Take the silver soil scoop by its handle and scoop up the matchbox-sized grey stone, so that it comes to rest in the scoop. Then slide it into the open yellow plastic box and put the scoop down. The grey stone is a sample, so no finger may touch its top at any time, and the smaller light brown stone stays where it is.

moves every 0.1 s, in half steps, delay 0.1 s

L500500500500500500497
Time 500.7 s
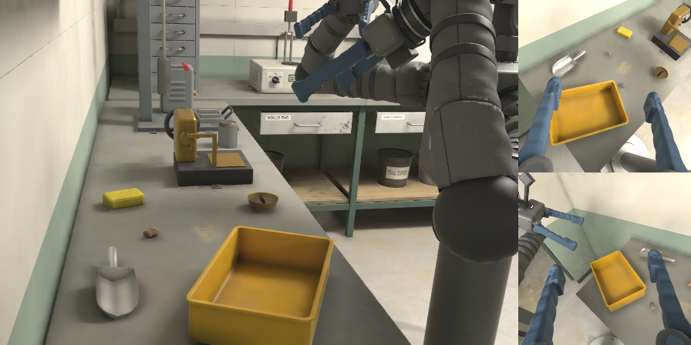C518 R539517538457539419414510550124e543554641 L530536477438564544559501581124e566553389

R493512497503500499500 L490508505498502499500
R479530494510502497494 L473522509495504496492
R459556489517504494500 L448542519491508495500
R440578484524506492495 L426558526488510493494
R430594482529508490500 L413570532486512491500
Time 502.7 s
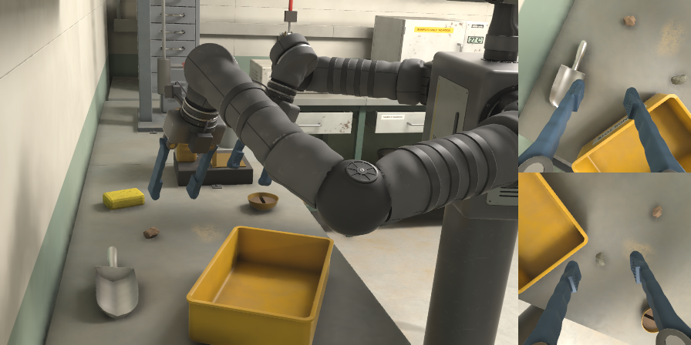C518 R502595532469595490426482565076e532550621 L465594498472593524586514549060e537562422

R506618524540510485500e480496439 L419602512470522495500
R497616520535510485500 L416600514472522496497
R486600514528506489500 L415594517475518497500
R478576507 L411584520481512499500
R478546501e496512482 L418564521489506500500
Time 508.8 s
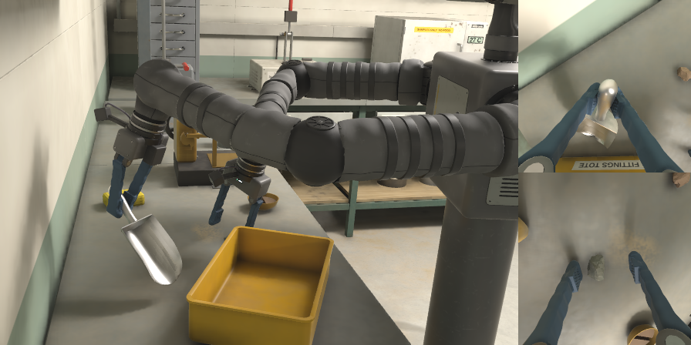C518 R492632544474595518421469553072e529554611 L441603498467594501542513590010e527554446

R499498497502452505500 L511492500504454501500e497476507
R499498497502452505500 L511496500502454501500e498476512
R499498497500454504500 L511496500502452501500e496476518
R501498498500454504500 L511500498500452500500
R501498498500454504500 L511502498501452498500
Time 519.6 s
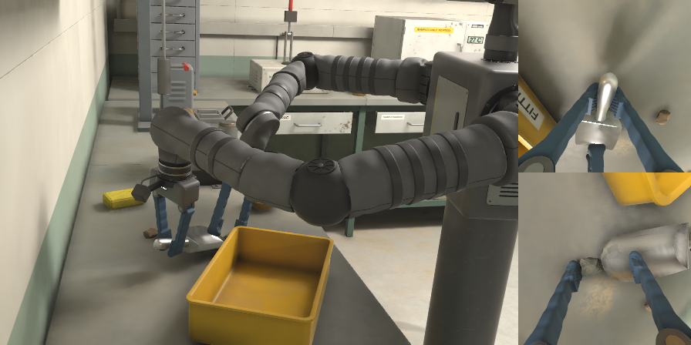C518 R491632540475592469442460429073e538551633 L464627507493599511426487566012e530568443

R501484503469498525500 L503502503
R501482503469498525500
R501478503469500525500
R502476501469500527500
R502478501469500525500
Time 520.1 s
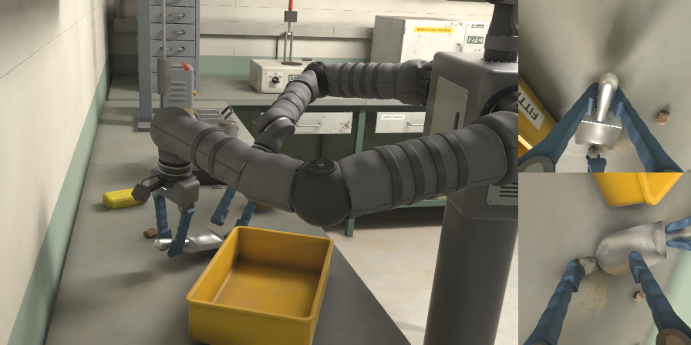C518 R491628541459576450452435441073e550560648 L464627507493599512425487565012e530568443

R502478501470498523500
R500480500473500520500
R498484499481500516500
R497488497487500512500
R495490496
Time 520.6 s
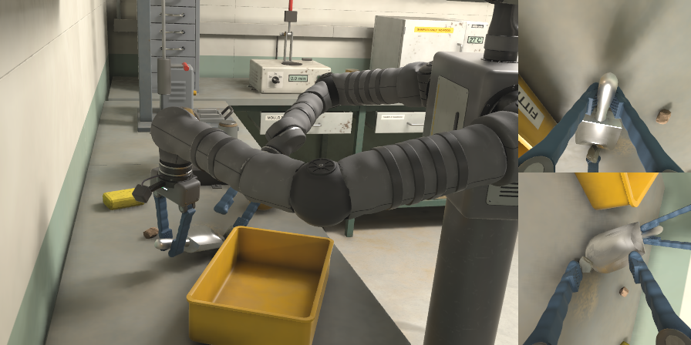C518 R491624541450561439462421452072e558567655 L465627508493599512426487566012e530568443

R495494496
R497494497
hold
hold
hold
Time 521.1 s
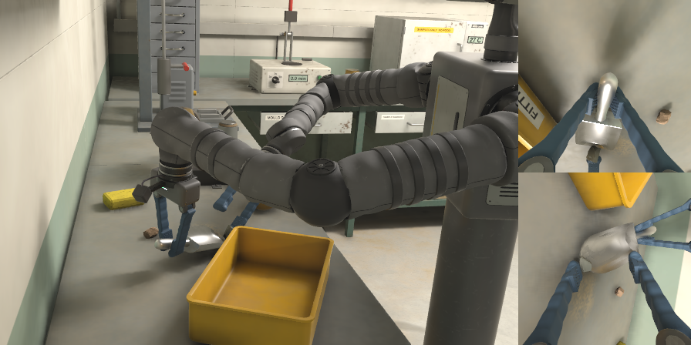C518 R491623540449559437463419454072e559568655 L465627507493599512426487566012e530568443

R498500499
R497502497
R495504492
R493504491
R493504491
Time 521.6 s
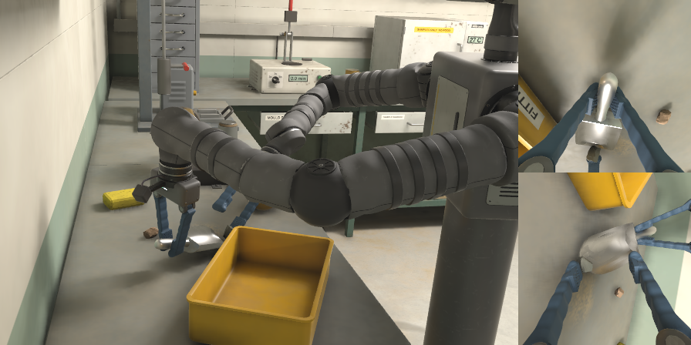C518 R490623539449559437463419454072e559568654 L465627507493599512426487566012e530568443

R492504493
R495504492
R495504492
R494502493
R494502493
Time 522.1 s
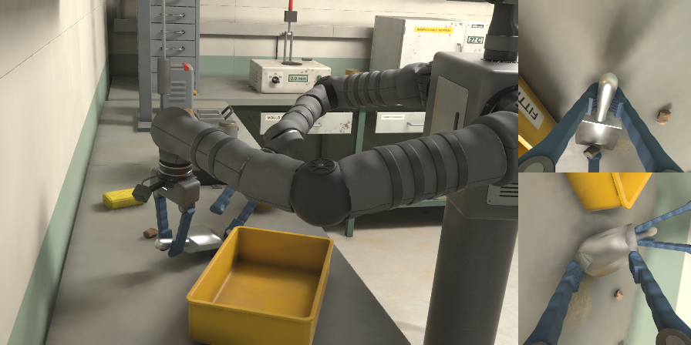C518 R489624538449559437463419454072e557569653 L465627507493599511426487566012e530568443

hold
R502502501 L500500500
hold
hold
hold
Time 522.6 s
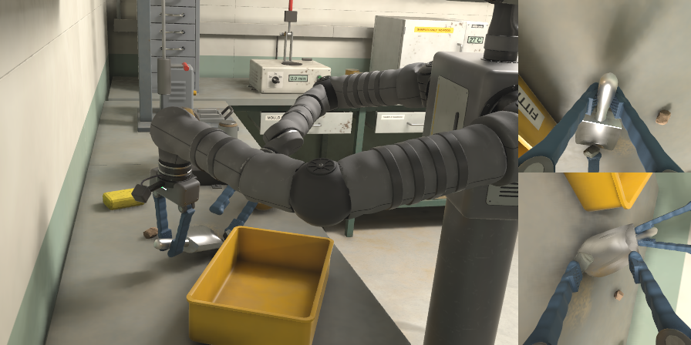C518 R489624538449559437463419454072e557569653 L464627507493599511426487566012e530568443

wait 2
R498502499 L500502500
R497500501498500499500 L501506498503498497500
R496500500 L501512496506498496500
L501514496507498494500
R496500499 L501514498507500494500
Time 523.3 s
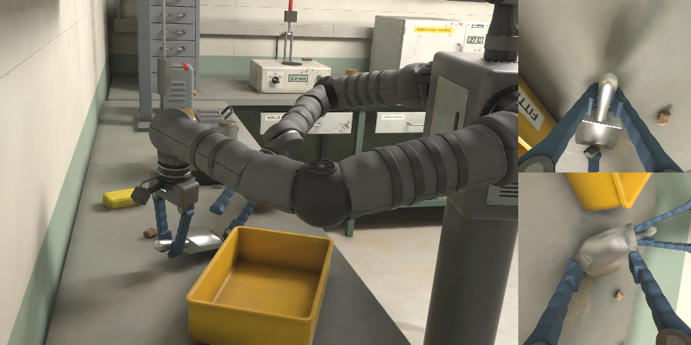C518 R489624538449559437463419454072e557569653 L464628507494599513425487565012e530569443

R496500499 L498514499507500494500
R496498499 L498514499508500496500
R494498498 L498514499508500496500
L501514498508500496500
R494500498 L498514499507502494500
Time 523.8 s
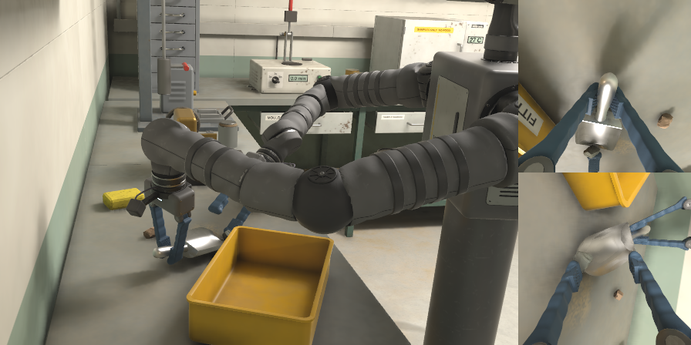C518 R488623538450559437463419454072e557569653 L464631506498598518424487564011e531571443

R494500498 L500510500
R493498497
hold
R494500498
hold
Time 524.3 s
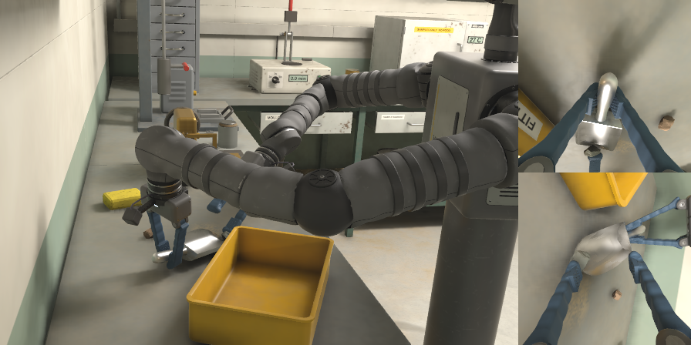C518 R488623537450559437463419454072e556568652 L464633506501598521424487563011e531572443

hold
hold
hold
R496504499503506499500
R494506500503512497500
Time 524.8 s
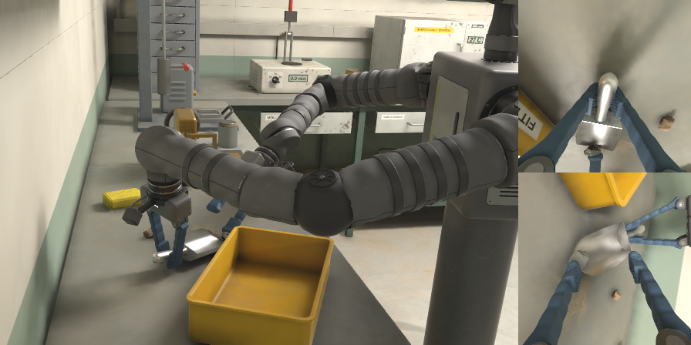C518 R487623537450559437463419454072e556568652 L464633506501598521424487563011e531572443

R493506502506518496500
R493508502507520494500
R493508502507522492500
R493506502507522492500
R492506504505522491500
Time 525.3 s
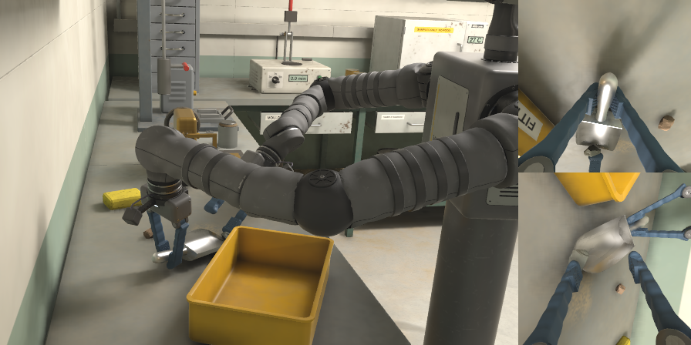C518 R487623538445564446455423455072e554569650 L464633506501598521424487563011e531572443

R492506504505522491500
R492508504505522491500
R492506504505522491500
R494506504505522491500
R493506506505522491500
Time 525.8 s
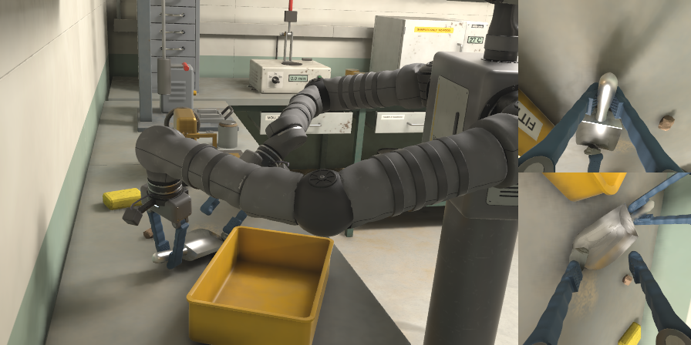C518 R485624539442569457443428460072e549569645 L464633506501598521424487563011e531572443

R494508504502520488500
R494508504497518486500
R495508502492516482500
R497508503490516481500
R499508502488514481500
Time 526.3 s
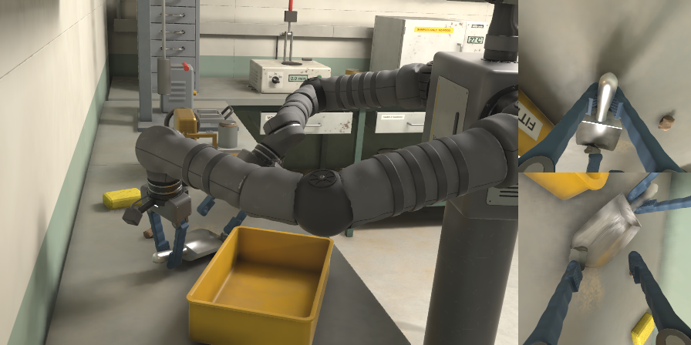C518 R484624539443575466432434469072e546569641 L464633506501598521424487563011e531572443

R499506502488514481500
R499506502488512481500
R500506500487512482500
R498504499490510488500
R500502500
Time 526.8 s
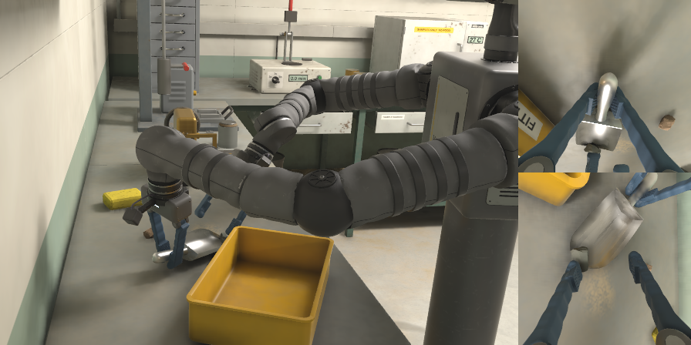C518 R484626540451580464420442481072e546570641 L464633506501598521424487564011e531572443

R500500500499502497500
hold
hold
R512486509
R522468521
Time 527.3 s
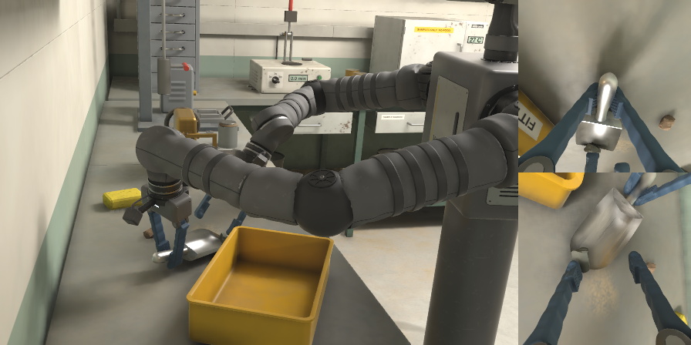C518 R484626540453580464418445484072e546570641 L464633506501598521424487564011e531572443

R528438538
R527418555500502500500 L500498500503500499500
R521408570496508499500 L501490503506500496500
R518410584495516496500 L504476506512500490500
R516424594489526494500 L508460512519500484500
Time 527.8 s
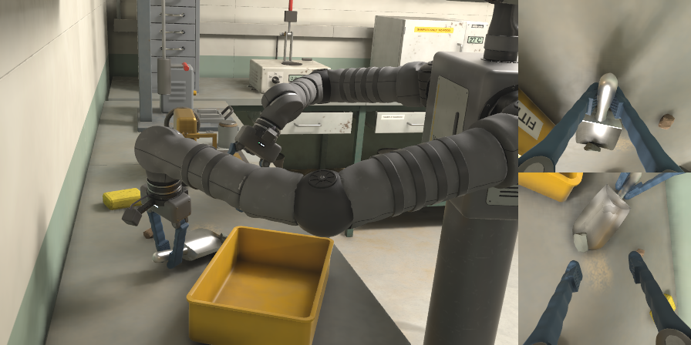C518 R489610552451580464418445488072e554561652 L464631506503597524424487563011e531572443

R515438597488534493500 L512444513527500478500
R515452597486540493500 L521432506534498472500
R511456596486542493500 L529424491538498472500
R511458596485542490500 L540426468538496472500
R511460596485542490500 L548428445536494473500
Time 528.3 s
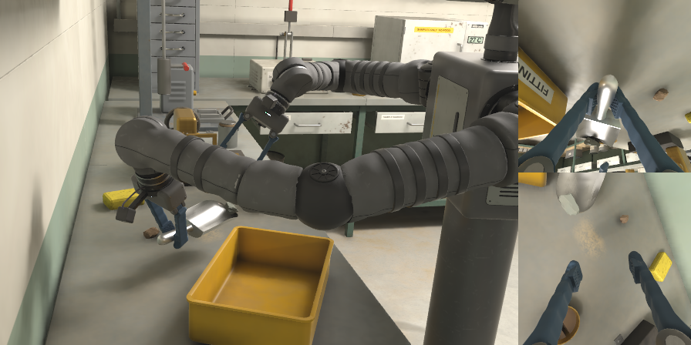C518 R492599572447579470415449517072e568556664 L469618506519587545421486560011e531569439

R511460596485542490500 L557434427533494474500
R512460594486544493500 L560436418532492476500
R513462590486542493500 L562438414532492476500
R513464586488538493500 L562438414530492477500
R510472570489532494500 L559440417530494477500
